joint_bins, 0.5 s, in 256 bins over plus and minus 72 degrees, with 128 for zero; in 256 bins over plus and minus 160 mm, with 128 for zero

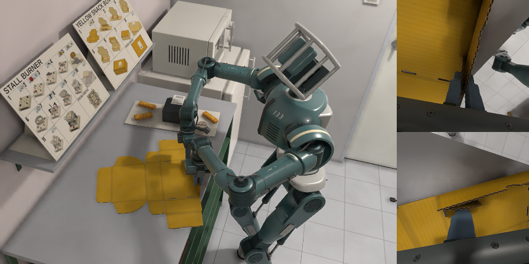R joints 87 37 -100 105 -89 66 -114, 437 -81 54, 0 26 -96, -1 96 26, 0. L joints 85 28 -97 105 -97 82 -13, 418 73 51, 1 0 -100, -100 1 -1, 9. Torso joints 402. Base. Camera 666 1218 1308, -16 -75 -64, -99 16 5

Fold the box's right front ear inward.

128 128 128 130 127 128 130 0 129 128 128 128 128 129 129 10 128 128 128 128
